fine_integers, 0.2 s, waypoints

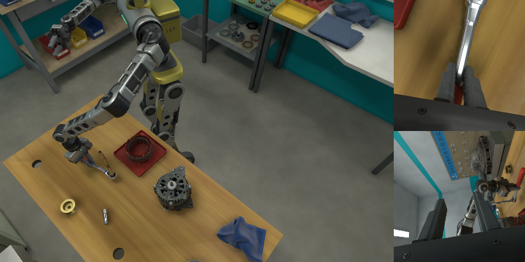R 453 -123 332, 50 87 0, 0 0 -100, 40. L 483 366 47, -20 27 -94, 81 59 0, 13. Base. Camera 315 1134 1176, -25 -52 -82, -90 44 0
45265,-12287,33205,-15347,4094,-4105,3972,48304,36554,4731,-12838,-25194,-2195,1260,0,0,0

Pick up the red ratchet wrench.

45217,-12265,33247,-15338,4087,-4111,3972,48265,36455,6828,-12799,-25126,-2259,0,-2,-2,3
